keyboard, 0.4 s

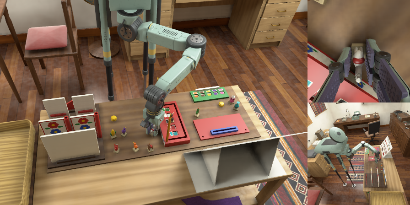R 41 1011 746, 1 100 1, -81 0 59, 21. Base. Camera 1782, 3 74 68, 100 -5 0

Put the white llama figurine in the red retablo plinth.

> d5 r38 w7 q3 x21
